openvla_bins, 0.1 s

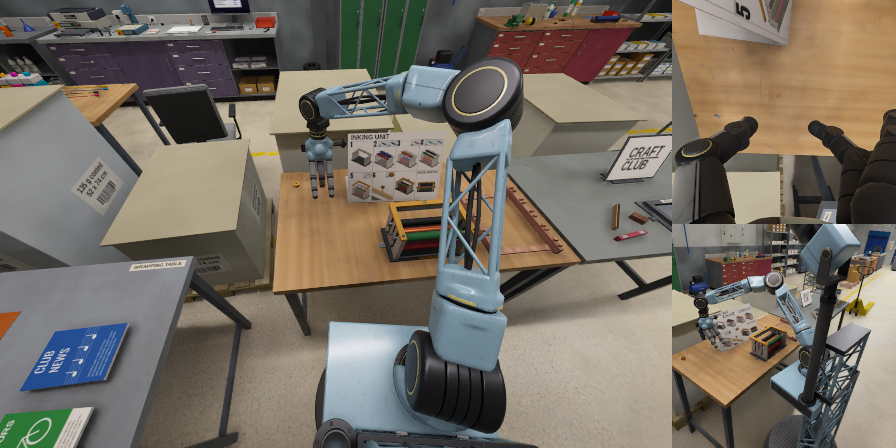R -60 -194 911, 0 63 78, 11 77 -63, 69, tips 0 -48 176, 30 125 157, 0 44 178, -30 125 157. Base. Head 3 52. Camera 769, 0 -62 -79

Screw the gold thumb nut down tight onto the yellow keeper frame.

115 123 140 128 128 129 90 128 128 128 128 129 128 128 130 128 128 128 128 128 128 128 128 128
